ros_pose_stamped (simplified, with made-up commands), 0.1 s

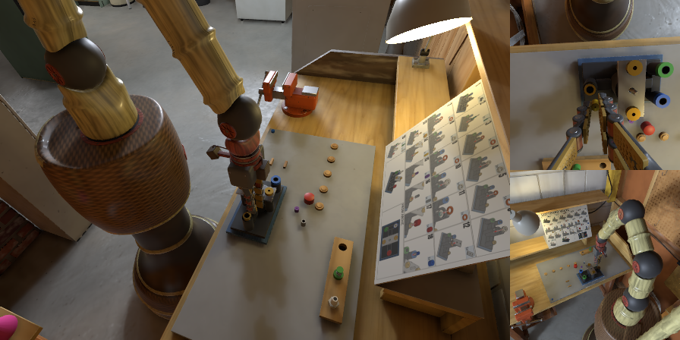R 338 -366 927, 1 0 -100, 65 76 0, 11. Base. Camera 244 -775 1522, 17 65 -74, 94 -34 -8
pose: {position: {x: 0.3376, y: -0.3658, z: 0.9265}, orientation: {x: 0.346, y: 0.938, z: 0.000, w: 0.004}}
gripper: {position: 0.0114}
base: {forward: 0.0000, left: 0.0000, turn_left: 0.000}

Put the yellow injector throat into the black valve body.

pose: {position: {x: 0.3178, y: -0.3603, z: 0.9171}, orientation: {x: 0.342, y: 0.940, z: -0.001, w: 0.000}}
gripper: {position: 0.0078}
base: {forward: 0.0000, left: -0.0001, turn_left: 0.000}
